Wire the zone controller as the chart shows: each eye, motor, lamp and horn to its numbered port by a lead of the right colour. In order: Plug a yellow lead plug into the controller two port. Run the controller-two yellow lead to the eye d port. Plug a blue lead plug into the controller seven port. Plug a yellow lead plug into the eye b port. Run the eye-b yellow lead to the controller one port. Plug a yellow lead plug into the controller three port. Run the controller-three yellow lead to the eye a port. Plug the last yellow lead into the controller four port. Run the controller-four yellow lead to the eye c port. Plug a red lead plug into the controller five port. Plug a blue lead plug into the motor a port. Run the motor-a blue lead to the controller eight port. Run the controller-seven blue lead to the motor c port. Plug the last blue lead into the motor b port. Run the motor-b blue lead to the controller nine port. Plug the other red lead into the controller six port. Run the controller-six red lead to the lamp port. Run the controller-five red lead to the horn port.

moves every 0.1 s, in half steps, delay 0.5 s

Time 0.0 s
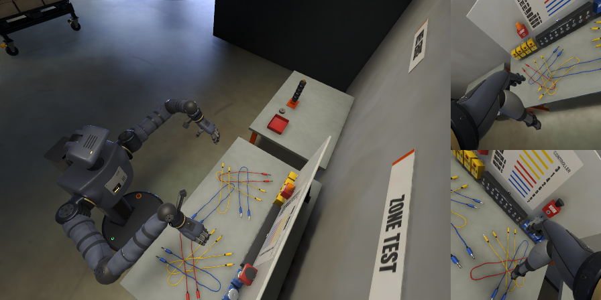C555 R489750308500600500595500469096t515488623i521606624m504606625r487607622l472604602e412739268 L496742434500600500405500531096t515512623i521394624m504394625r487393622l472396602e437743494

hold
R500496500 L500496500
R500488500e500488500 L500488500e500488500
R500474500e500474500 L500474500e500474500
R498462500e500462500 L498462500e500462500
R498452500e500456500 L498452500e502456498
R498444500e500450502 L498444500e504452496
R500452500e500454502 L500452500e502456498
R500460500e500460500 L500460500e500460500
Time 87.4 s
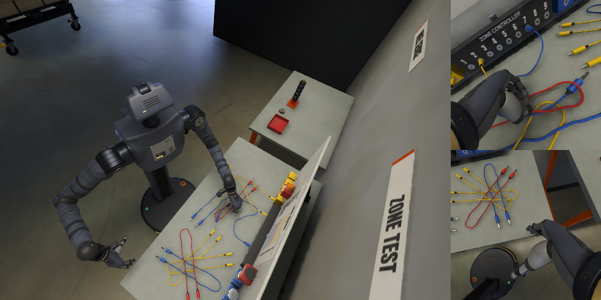C555 R409793294524577559540548422096t515488623i521606624m504606625r487607622l472604602e333760341 L541824358485597483426500567000t518463607i519450608m506456563r490459557l478459552e505788459

L472424466492530509500
L479416470493534510500
L480414471493536510500
L482418475495534512500
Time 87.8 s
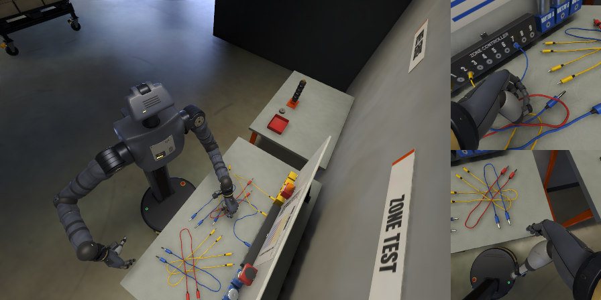C555 R409793294524577559540548422096t515488623i521606624m504606625r487607622l472604602e333760341 L531815348477595478431500572000t518463607i519450608m506455563r490457556l478458551e505789452

L483426477496530510500
L486440482498524509500
L490458488497518506500
L495476493499510504500
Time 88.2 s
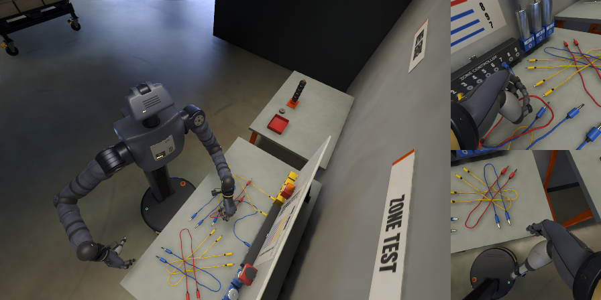C555 R409793294524577559540548422096t515488623i521606624m504606625r487607622l472604602e333760341 L524800340466592479447500585000t518463607i519450608m506455563r490457556l478458551e512786444

L497490497
L500498500
hold
hold
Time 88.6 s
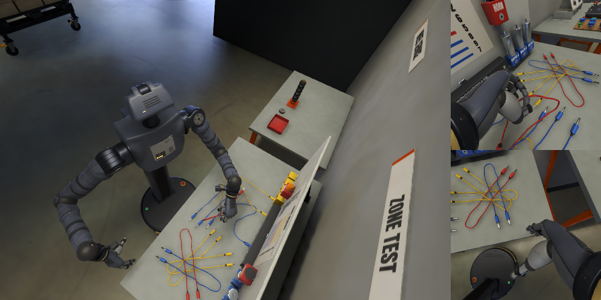C555 R409793294524577559540548422096t515488623i521606624m504606625r487607622l472604602e333760341 L520784335456589485467500594000t518463607i519450608m506455563r490457556l478458551e520780435

L500500500
hold
L500496500
L501486501499500501500
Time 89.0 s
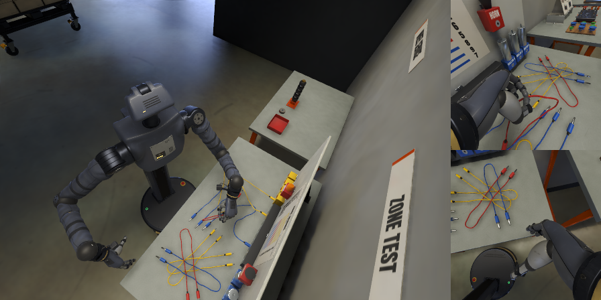C555 R409793294524577559540548422096t515488623i521606624m504606625r487607622l472604602e333760341 L519781335454588486471500596000t518463607i519450608m506455563r490457556l478458551e522779433

L503472506497500503500
L506450508497498506500
L506428511498498509500
L509408514496498513500
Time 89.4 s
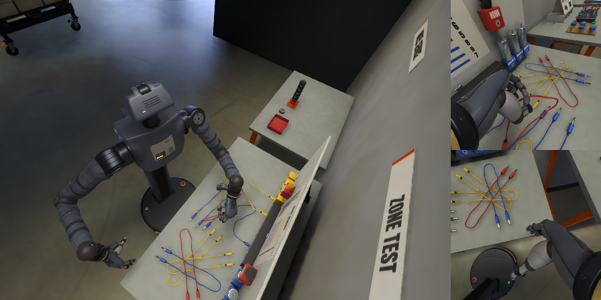C555 R409793294524577559540548422096t515488623i521606624m504606625r487607622l472604602e333760341 L519781335454588486471500596000t518463607i519450608m506455563r490457556l478458551e522779433

L512398516496496516500
L512394516495496514500
L511394518495496514500
L511394518495496514500
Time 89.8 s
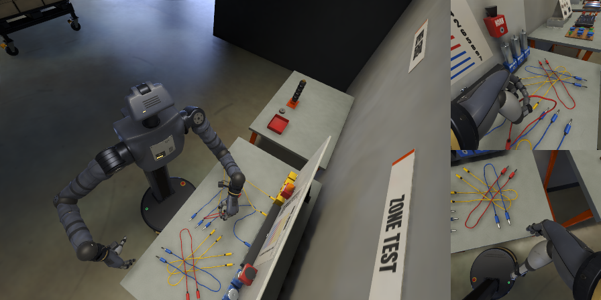C555 R409793294524577559540548422096t515488623i521606624m504606625r487607622l472604602e333760341 L520773336451586484470500595000t518463607i519450608m506455563r490457556l478458551e523778432

L509394517495496514500
L511396515495498514500
L511398515495498514500e542442487
L511404515496496513500e545438498
